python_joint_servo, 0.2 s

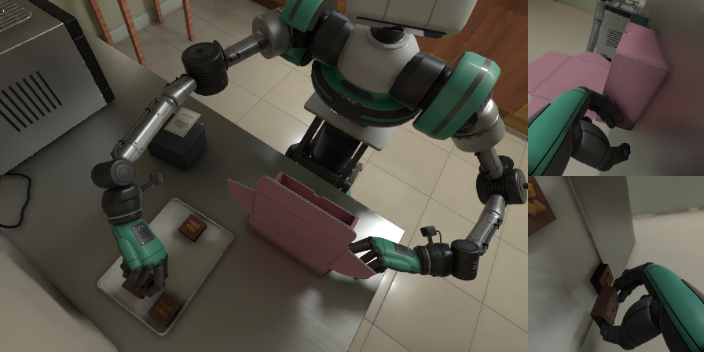R joints 92 22 -77 41 115 -53 -103, 758 -122 966, 64 6 -77, -8 100 0, 40, tips 14 19 124, 24 76 125, 6 72 125, -10 42 59, -22 41 53. L joints -8 50 16 122 108 -51 -88, 460 223 935, 63 -33 -70, -4 89 -46, 30, tips 15 -24 124, 24 -69 125, 6 -69 125, -10 -40 66, -22 -39 60. Torso joints 225. Base. Camera 731 106 1586, -45 -24 -86, -58 81 8
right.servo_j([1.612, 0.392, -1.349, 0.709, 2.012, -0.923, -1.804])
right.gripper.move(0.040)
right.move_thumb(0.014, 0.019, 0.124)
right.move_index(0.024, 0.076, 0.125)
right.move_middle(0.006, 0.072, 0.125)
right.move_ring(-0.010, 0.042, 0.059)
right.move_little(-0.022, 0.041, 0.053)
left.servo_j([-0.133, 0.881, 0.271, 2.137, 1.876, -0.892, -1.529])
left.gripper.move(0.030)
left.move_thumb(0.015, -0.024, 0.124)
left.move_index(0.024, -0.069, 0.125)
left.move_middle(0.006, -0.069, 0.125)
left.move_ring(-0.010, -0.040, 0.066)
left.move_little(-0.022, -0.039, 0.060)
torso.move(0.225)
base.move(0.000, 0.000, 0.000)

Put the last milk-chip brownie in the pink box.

right.servo_j([1.609, 0.478, -1.367, 0.861, 1.983, -0.891, -1.723])
right.gripper.move(0.025)
right.move_thumb(0.015, 0.025, 0.123)
right.move_index(0.024, 0.071, 0.125)
left.servo_j([-0.135, 0.881, 0.272, 2.139, 1.876, -0.892, -1.528])
left.move_little(-0.021, -0.039, 0.060)
